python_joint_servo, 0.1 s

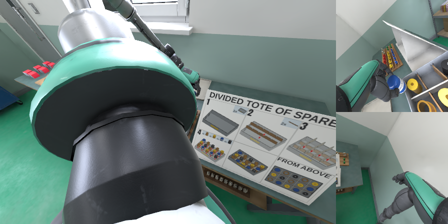R joints 10 124 32 102 117 -79 28, 418 -310 527, 0 0 -100, 100 0 0, 96, tips 15 -12 123, 21 106 124, 4 106 125, -13 107 122, -28 104 102. L joints 15 131 -63 114 20 43 53, 294 459 145, 12 -11 -99, -71 68 -16, 24, tips 15 -20 124, 16 -73 125, 6 -45 62, -10 -43 56, -22 -42 51. Torso joints 282. Base. Head 71 48. Camera 62 74 532, 15 63 -76, 94 -33 -8
right.servo_j([0.171, 2.163, 0.552, 1.787, 2.035, -1.382, 0.488])
right.gripper.move(0.096)
right.move_thumb(0.015, -0.012, 0.123)
right.move_index(0.021, 0.106, 0.124)
right.move_middle(0.004, 0.106, 0.125)
right.move_ring(-0.013, 0.107, 0.122)
right.move_little(-0.028, 0.104, 0.102)
left.servo_j([0.264, 2.278, -1.104, 1.984, 0.355, 0.750, 0.927])
left.gripper.move(0.024)
left.move_thumb(0.015, -0.020, 0.124)
left.move_index(0.016, -0.073, 0.125)
left.move_middle(0.006, -0.045, 0.062)
left.move_ring(-0.010, -0.043, 0.056)
left.move_little(-0.022, -0.042, 0.051)
torso.move(0.282)
base.move(0.000, 0.000, 0.000)
head.move(1.234, 0.844)

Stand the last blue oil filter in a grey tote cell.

left.servo_j([0.230, 2.284, -1.074, 1.984, 0.265, 0.850, 0.889])
left.gripper.move(0.009)
left.move_thumb(0.016, -0.031, 0.122)
left.move_index(0.017, -0.062, 0.123)
left.move_middle(0.006, -0.044, 0.063)
left.move_little(-0.021, -0.042, 0.051)
